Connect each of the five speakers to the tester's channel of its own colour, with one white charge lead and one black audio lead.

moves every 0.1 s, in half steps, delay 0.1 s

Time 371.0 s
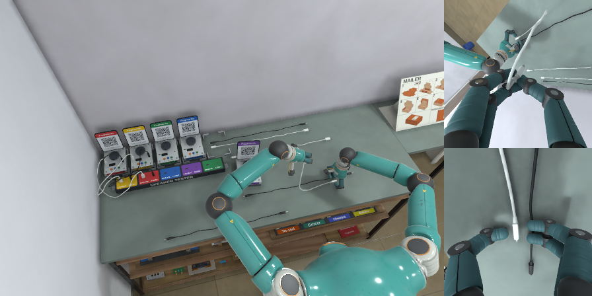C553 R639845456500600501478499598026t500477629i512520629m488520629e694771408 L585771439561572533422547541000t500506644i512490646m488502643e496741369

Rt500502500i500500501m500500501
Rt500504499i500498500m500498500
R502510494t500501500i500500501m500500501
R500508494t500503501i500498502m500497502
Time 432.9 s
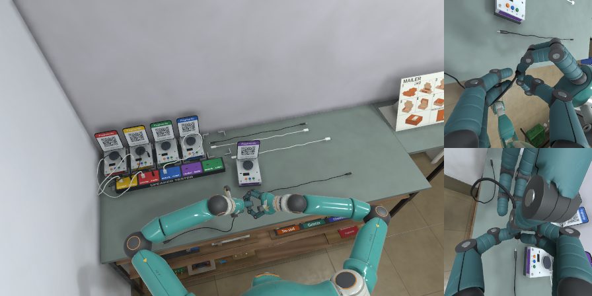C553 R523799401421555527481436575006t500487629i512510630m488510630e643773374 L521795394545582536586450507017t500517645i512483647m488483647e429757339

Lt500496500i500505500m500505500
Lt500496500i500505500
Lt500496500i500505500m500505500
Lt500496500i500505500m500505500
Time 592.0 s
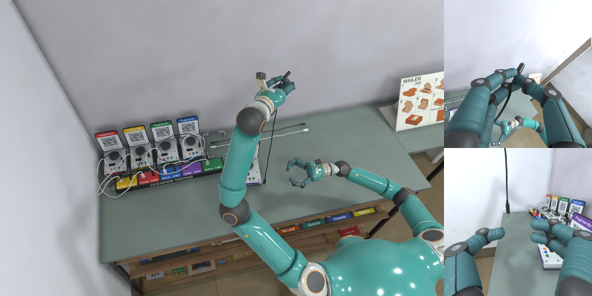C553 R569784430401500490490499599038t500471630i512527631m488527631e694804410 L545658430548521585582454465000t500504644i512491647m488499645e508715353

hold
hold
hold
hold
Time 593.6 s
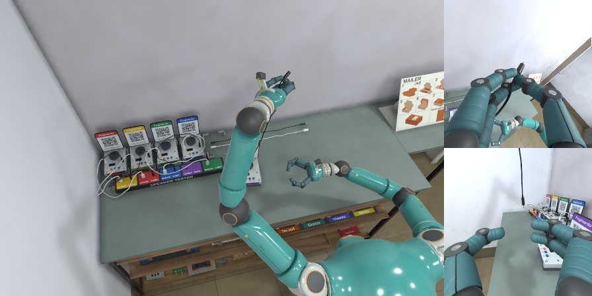C553 R569784430401500490490499599038t500471630i512527631m488527631e694804410 L545658430548521585582454465000t500504644i512491647m488499645e508715353

hold
hold
R491494472494500496500t500505500i500496500m500497500
R484488443490500492500t500507500i500495500m500495500
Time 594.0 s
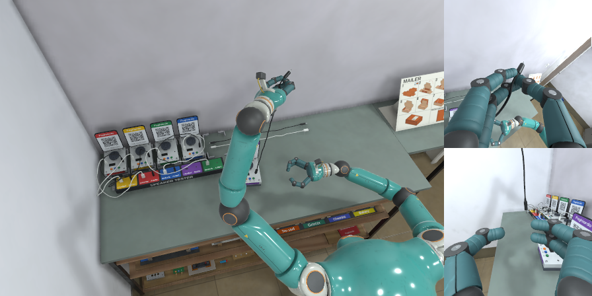C553 R569784429401500490490500599038t500471630i512527631m488527631e694804410 L545658430548521585582454465000t500504644i512491647m488499645e508715353

R482486435490500490500i500495500m500495500e515416538
R484488441490500492500t500501500i500499500m500499500
R483492461494500496500t500500499i500498499m500499499
R481498483498500498500t500499500i500498500m500498500e484478511
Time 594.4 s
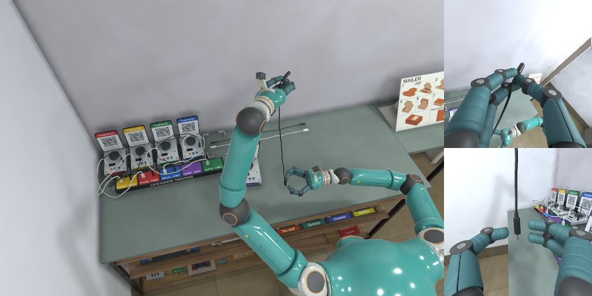C553 R565781416401505490490507599028t500477630i512522631m488523631e697788417 L545658430548521585582454465000t500504644i512491647m488499645e509715353

R486502496t500499500m500499500e486502504 Le498496494
Rt500501499i500497499m500497499e494504500
R500498500t500501500i500499500m500499500
Rt500503499i500498499m500498499
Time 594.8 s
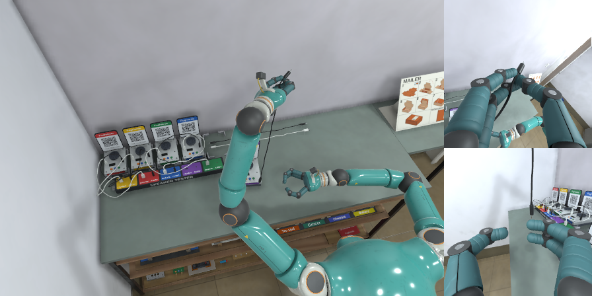C553 R562781415401506490490508599026t500477629i512520630m488521630e694786418 L545658430548521585582454465000t500504644i512491647m488499645e508715352

Rt500501500i500500501m500500501
Ri500501500
hold
Ri500501500
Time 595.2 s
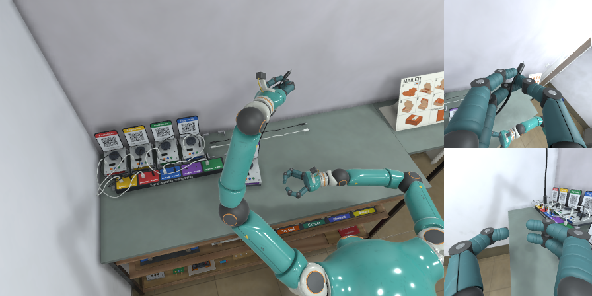C553 R562781415401506490490508599025t500478629i512520630m488521631e694786418 L545658430548521585582454465000t500504644i512491647m488499645e508715352

hold
hold
hold
hold
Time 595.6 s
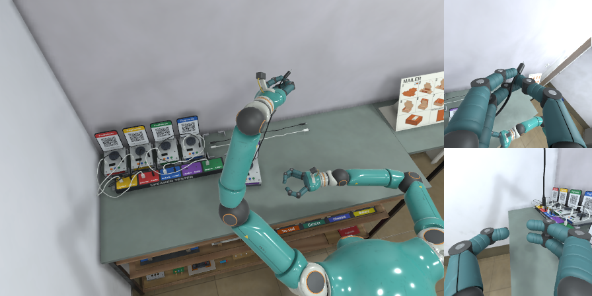C553 R562781415401506490490508599025t500478629i512520630m488521631e694786418 L545658430548521585582454465000t500504644i512491647m488499645e508715352

hold
hold
hold
hold
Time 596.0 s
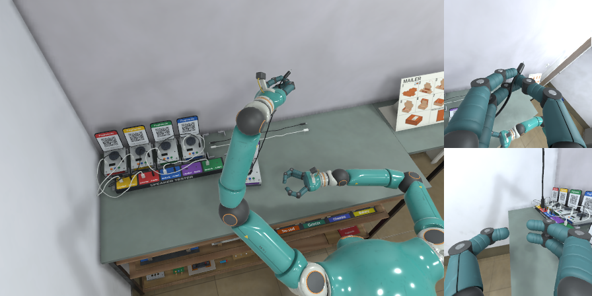C553 R562781415401506490490508599025t500478629i512520630m488521631e694786418 L545658430548521585582454465000t500504644i512491647m488499645e508715352

hold
hold
hold
hold
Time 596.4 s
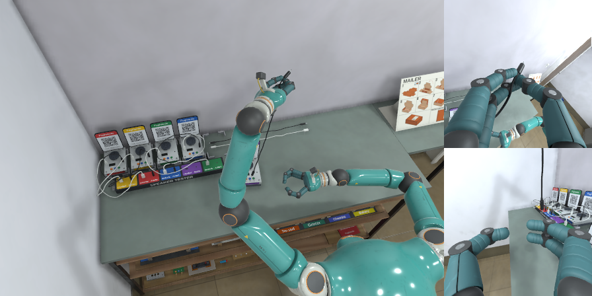C553 R562781415401506490490508599025t500478629i512520630m488521631e694786418 L545658430548521585582454465000t500504644i512491647m488499645e508715352

hold
hold
hold
hold
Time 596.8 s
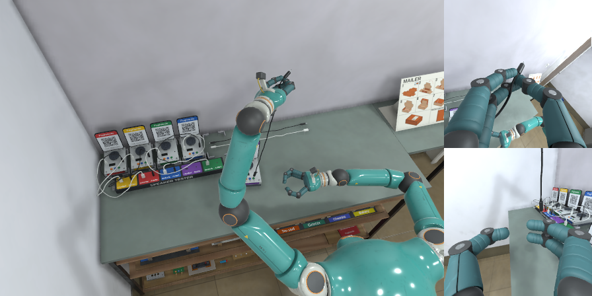C553 R562781415401506490490508599025t500478629i512520630m488521631e694786418 L545658430548521585582454465000t500504644i512491647m488499645e508715352

hold
hold
hold
hold
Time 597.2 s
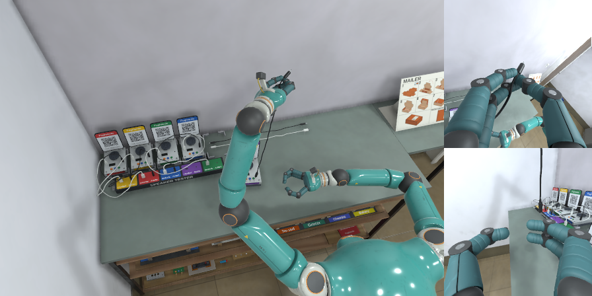C553 R562781415401506490490508599025t500478629i512520630m488521631e694786418 L545658430548521585582454465000t500504644i512491647m488499645e508715352

hold
hold
hold
hold
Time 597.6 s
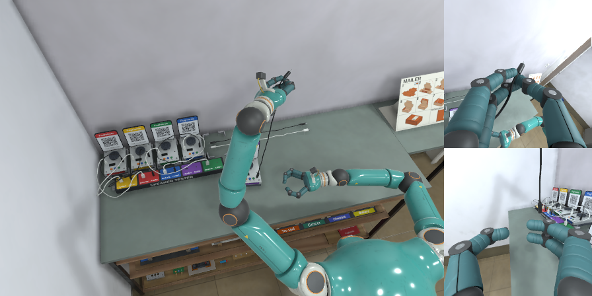C553 R562781415401506490490508599025t500478629i512520630m488521631e694786418 L545658430548521585582454465000t500504644i512491647m488499645e508715352

hold
hold
hold
hold
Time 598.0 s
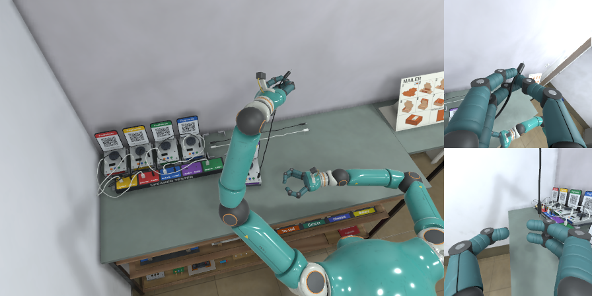C553 R562781415401506490490508599025t500478629i512520630m488521631e694786418 L545658430548521585582454465000t500504644i512491647m488499645e508715352

hold
hold
hold
hold
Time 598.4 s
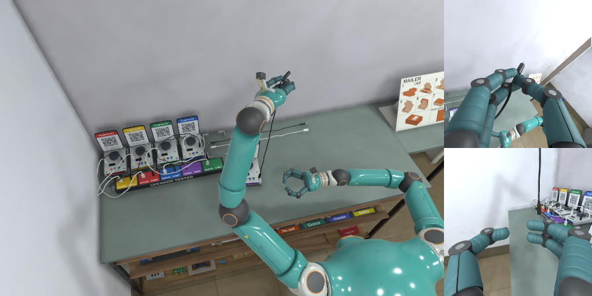C553 R562781415401506490490508599025t500478629i512520630m488521631e694786418 L545658430548521585582454465000t500504644i512491647m488499645e508715352

hold
hold
hold
hold
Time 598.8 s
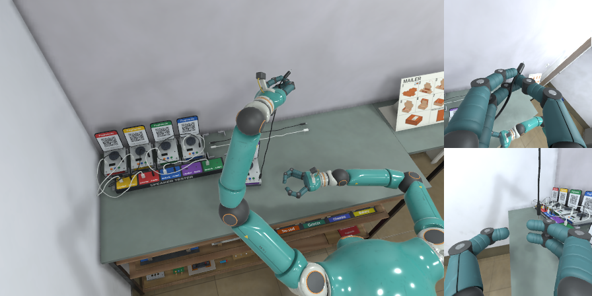C553 R562781415401506490490508599025t500478629i512520630m488521631e694786418 L545658430548521585582454465000t500504644i512491647m488499645e508715352

hold
hold
hold
hold
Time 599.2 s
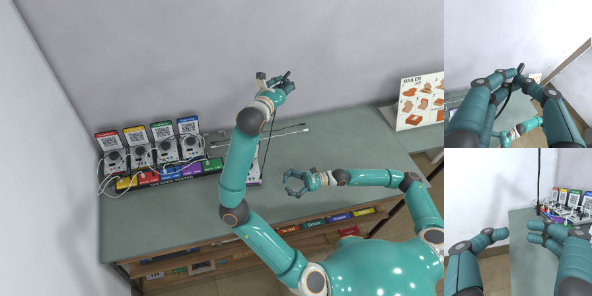C553 R562781415401506490490508599025t500478629i512520630m488521631e694786418 L545658430548521585582454465000t500504644i512491647m488499645e508715352

hold
hold
hold
hold
hold
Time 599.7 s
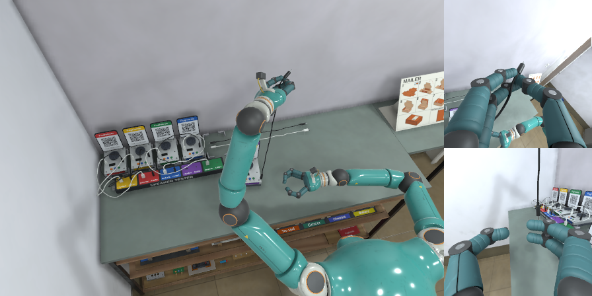C553 R562781415401506490490508599025t500478629i512520630m488521631e694786418 L545658430548521585582454465000t500504644i512491647m488499645e508715352

hold
hold
R514498502t500494501i500507500m500506500
R528498503
R534498503
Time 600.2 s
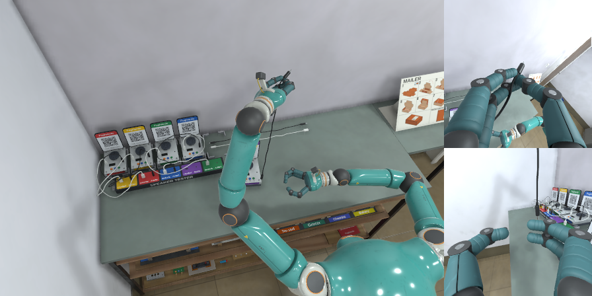C553 R564781415401506490490508599030t500476629i512523631m488523631e695785418 L545658430548521585582454465000t500504644i512491647m488499645e508715352

R532498503t500497500
R520498501
hold
hold
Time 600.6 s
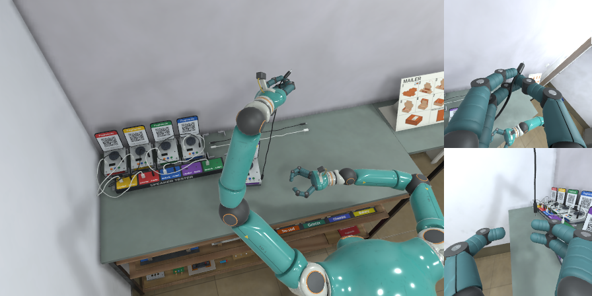C553 R570781416401506490490508599038t500472630i512527631m488527631e702786416 L545658430548521585582454465000t500504644i512491647m488499645e508715352

hold
R474504509504500500500
R449506520510500502500
R439508524512498502500
R445508522510498500500
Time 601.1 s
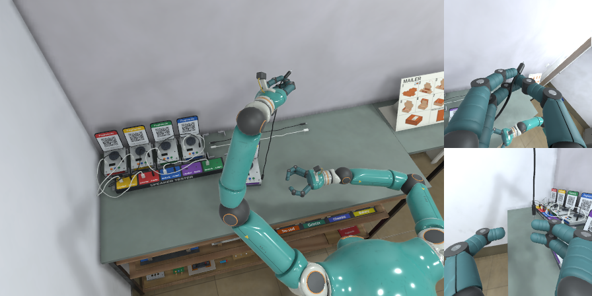C553 R564781418401506490490504599038t500472630i512527631m488527631e696788417 L546658430548521585582454465000t500504644i512491647m488499645e508715352

R468504513506500500500
hold
hold
hold
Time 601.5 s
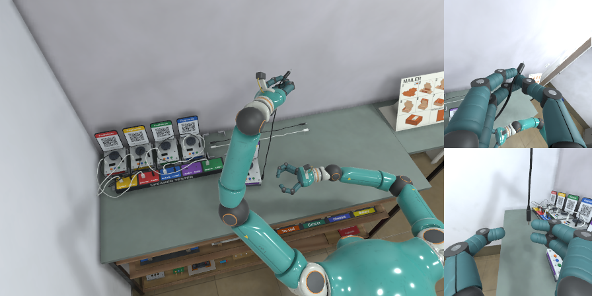C553 R557782421401506489489500599038t500472630i512527631m488527631e688791417 L545658430548521585582454465000t500504644i512491647m488499645e508715352

R478504511502500508500t500506500i500496500m500495500
R455506519504500514500t500507500i500495500
R454508513502500510500i500495500m500495500
R462500503t500499500i500499500m500499500
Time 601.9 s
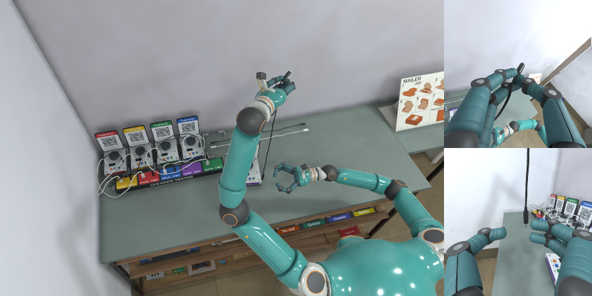C553 R552783423401501489489498599032t500476630i512525631m488524631e682798415 L545658430548521585582454465000t500504644i512491647m488499645e508715352

R472498497t500500499i500499499m500498499
R478500495t500499500i500498500m500499500
R488500498t500500499m500498499
R496500500t500502499i500497500m500496499
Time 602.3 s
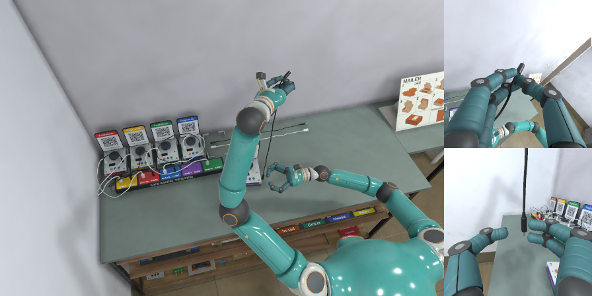C553 R545783423401499489489497599028t500477629i512523630m488521630e675799414 L545658430548521585582454465000t500504644i512491647m488499645e508715352

Rt500501500i500499500m500499500
Rt500503499i500499499m500498499
Rt500501501i500500501m500502501
hold
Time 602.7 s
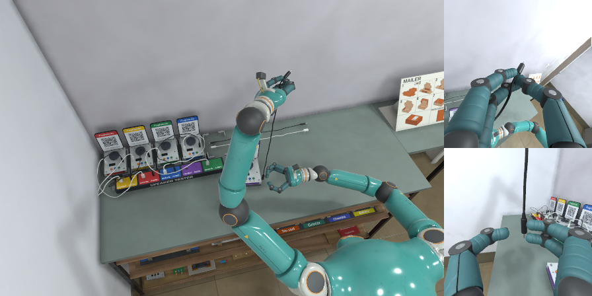C553 R545783423401499489489497599024t500479629i512520630m488519630e674799414 L545658430548521585582454465000t500504644i512491647m488499645e508715352

Ri500500501
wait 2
R490502504
R484504507498500502500
R488502506
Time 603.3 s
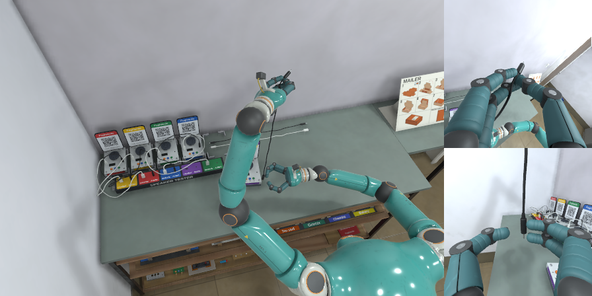C553 R544783423401499490490497599025t500479630i512520631m488521631e673799414 L545658430548521585582454465000t500504644i512491647m488499645e508715352

hold
hold
hold
hold
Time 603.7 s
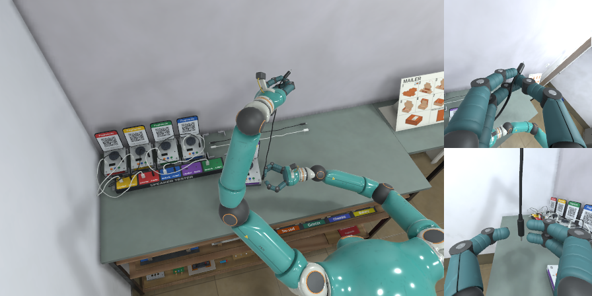C553 R542784424401498489489498599025t500479630i512520631m488521631e671800413 L545658430548521585582454465000t500504644i512491647m488499645e508715352

hold
hold
R490500504
R484502507t500504500i500495500m500496500
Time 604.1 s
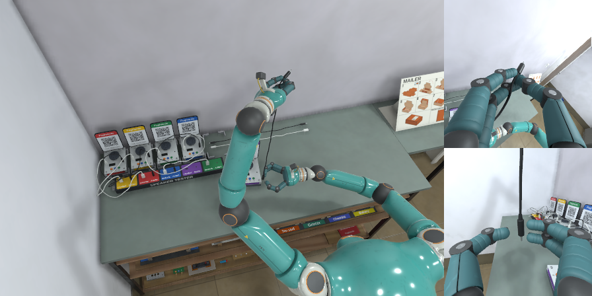C553 R542784424401498489489498599025t500479630i512520631m488521631e671800413 L545658430548521585582454465000t500504644i512491647m488499645e508715352

R488502506t500505500m500495500
Rt500505500i500495500m500495500
Ri500494500m500495500
Rt500503500i500494500m500495500
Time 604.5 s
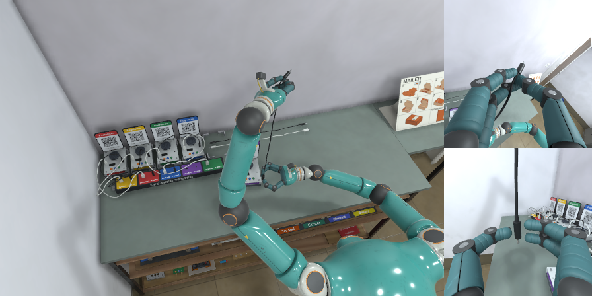C553 R540784425401499489489498599016t500483630i512516631m488517631e669801412 L545658430548521585582454465000t500504644i512491647m488499645e508715352

Ri500494500m500495500
Rt500503500i500494500m500495500
Rt500504500i500494500m500495500
Rt500500499i500499499m500499499
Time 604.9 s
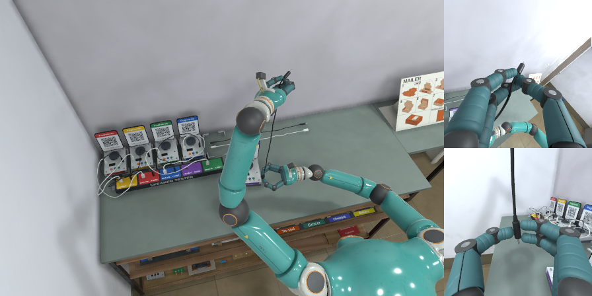C553 R540784425401498489490498599009t500485630i512510631m488512631e669801412 L545658430548521585582454465000t500504644i512491647m488499645e508715352

Rt500501498i500498498m500499498
Rt500503497i500497497m500497498
Rt500505497m500496498
R500496500
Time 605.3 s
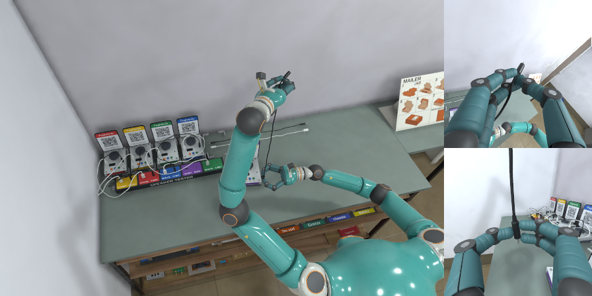C553 R540784425401498489490498599008t500485629i512509631m488511630e669801412 L545658430548521585582454465000t500504644i512491647m488499645e508715352

R500480500t500505497i500496498
R500466500
R500476500t500505498
Rm500496498
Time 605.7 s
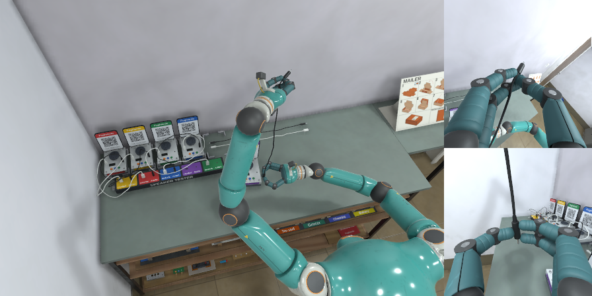C553 R540779425401498490490498599006t500486629i512509631m488510630e669797414 L545658430548521585582454465000t500504644i512491647m488499645e508715352

hold
R500498500
hold
B500502499
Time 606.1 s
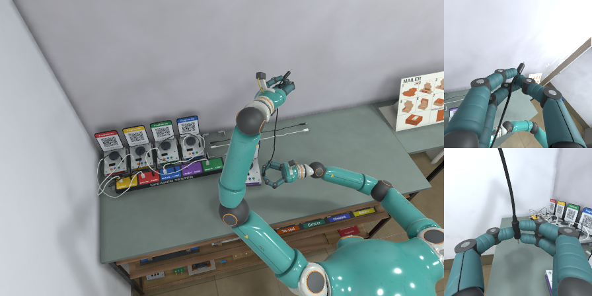C553 R540779425401498489489498599006t500486629i512509631m488510630e669797414 L545658430548521585582454465000t500504644i512491647m488499645e508715352

B500504498
B501507496
B501510495
B501513494
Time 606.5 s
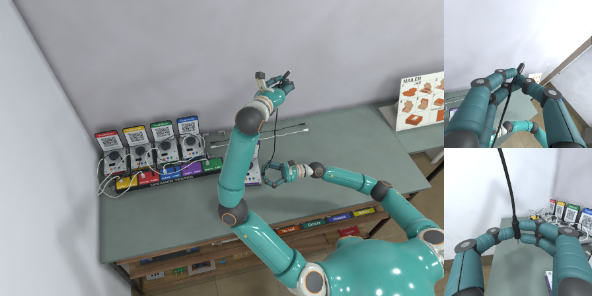C553 R540779425401498490490498599006t500486629i512509631m488510630e668797414 L545658430549521585581454464000t500504644i512491647m488499645e507715353

B502516492
B502519491
B502521489
B503523488
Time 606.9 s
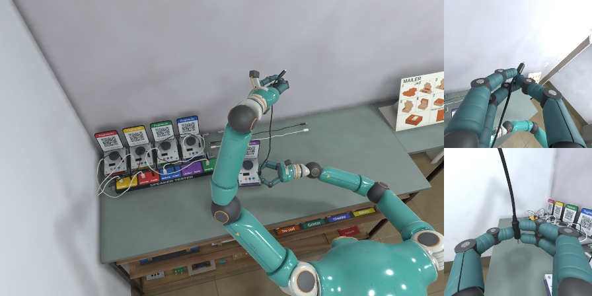C553 R535779426400498492492498600006t500486629i512509631m488510630e664797412 L541658431551521584581454463000t500504644i512491647m488499645e501715355

B503526487
B503528486
B503530485
L498500500 B504532484
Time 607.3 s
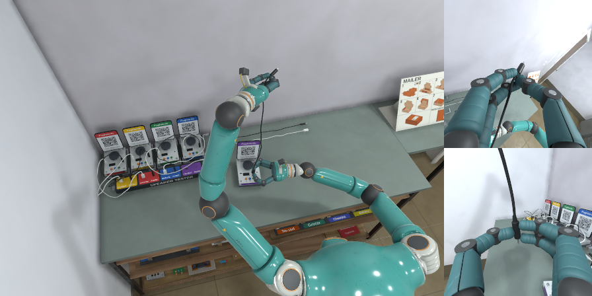C553 R529779429400498496496498600006t500486629i512509631m488510630e656797409 L534658433554521582579454459000t500504644i512491647m488499645e492715358

B504533483
B504534482
B504536482
B505537482
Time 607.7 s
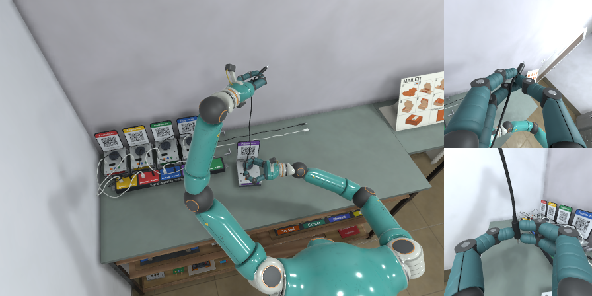C553 R520779432400498502502498600006t500486629i512509631m488510630e647797406 L526658436558521579577454455000t500504644i512491647m488499645e480715364

B505538481
B504539480
B504539480
B505539480
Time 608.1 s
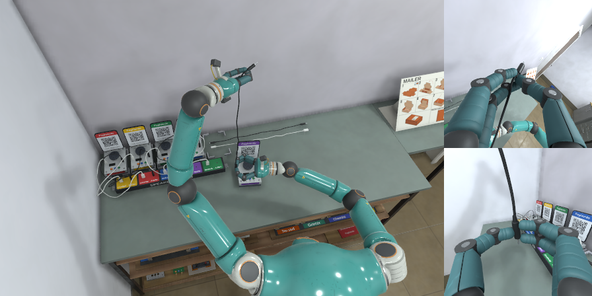C553 R509779437400498508508498600006t500486629i512509631m488510630e632797402 L515658440563521575574454450000t500504644i512491647m488499645e463715372

B505539481
B504538481
B504538481
B505537481
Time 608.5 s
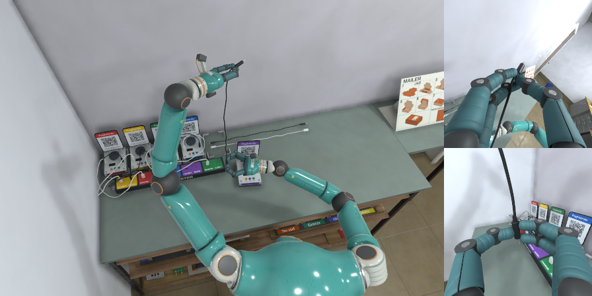C553 R501779441401498513513498599006t500486629i512509631m488510630e623797400 L507658444567521571571454447000t500504644i512491647m488499645e453715378

B505536481
B504535482
B504534483
B504532484
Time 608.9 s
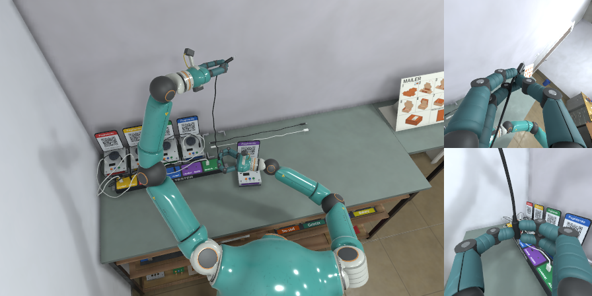C553 R491779447402498520520498598006t500486629i512509631m488510630e610797398 L498658450572521567567454442000t500504644i512491647m488499645e438715388

B503531485
B503529486
B503526486
R500500500 B503524487
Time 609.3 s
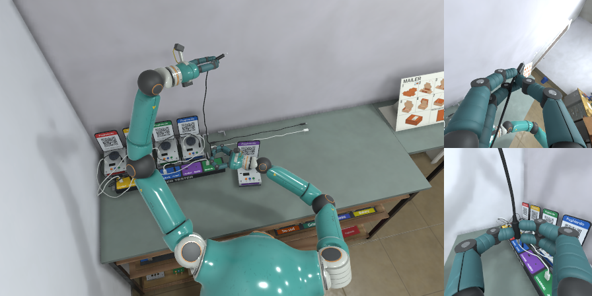C553 R484779451403498524524498597006t500486629i512509631m488510630e601797397 L491658454575521563565454439000t500504644i512491647m488499645e429715395

B502522489
B502519491
B502516492
B501514493
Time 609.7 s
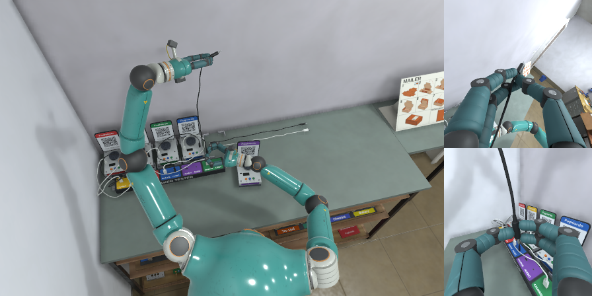C553 R480779454404498527527498596006t500486629i512509631m488510630e596797396 L486658457576521561563454437000t500504644i512491647m488499645e424715399

B501511494
B501508496
B501505497
B500503499
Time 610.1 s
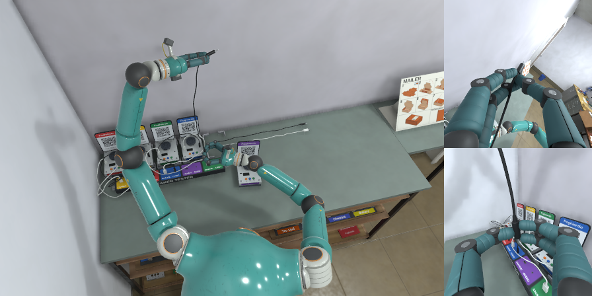C553 R478779456404498529529498596006t500486629i512509631m488510630e592797396 L484658459578521560562454436000t500504644i512491647m488499645e420715402

hold
hold
hold
hold
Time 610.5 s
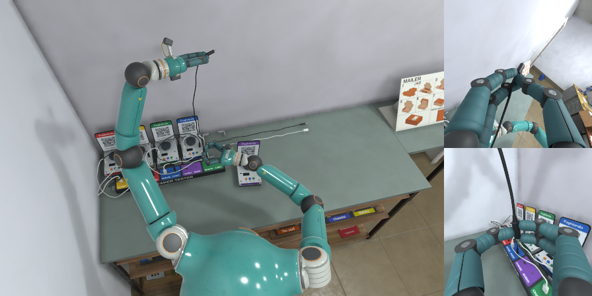C553 R477779456404498529529498596006t500486629i512509631m488510630e592797396 L484658459578521560561454436000t500504644i512491647m488499645e420715402

hold
hold
hold
R500482500 L496526501
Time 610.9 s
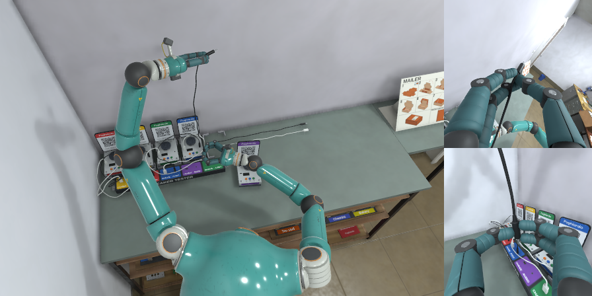C553 R477779456404498529529498596006t500486629i512509631m488510630e592797396 L484658459578521560561454436000t500504644i512491647m488499645e420715402

R500462500 L490556506
R500446500 L478582511498500507500
R500436500 L473594513495498515500
R502432499 L473598515492496524500
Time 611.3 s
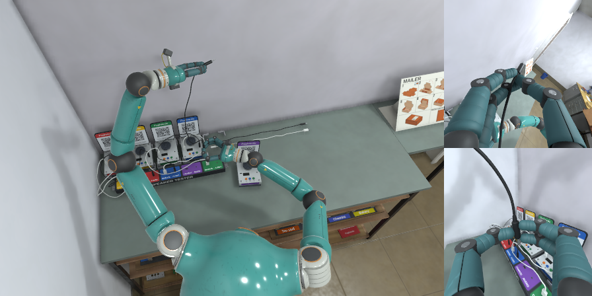C553 R477770456404498529529498596006t500486629i512509631m488510630e593791399 L481672460576524560564456437000t500504644i512491647m488499645e412722402

R502432499 L474598516491496533500
R502434499501502497500 L471598520488496537500
R502440499503504492500 L470598522488496537500
R503444497508506486500e519404510 L470598522488498537500
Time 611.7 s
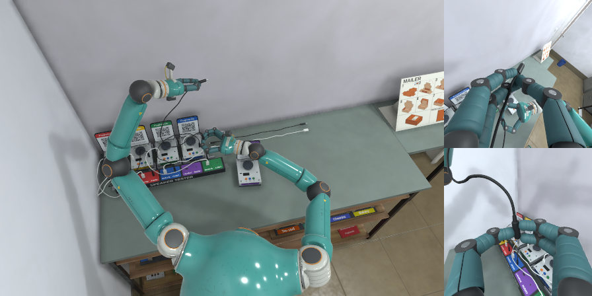C553 R478755456405499530530497595006t500486629i512509631m488510630e595778402 L474694464566545560575468442000t500504644i512491647m488499645e406728399

R503450497511508483500e517396504 L467596521486498535500
R505450496512508480500e512402498 L469596520486498535500
R506456493512508480500 L470596522488498535500
R507484491511508479500 L468598523486500535500
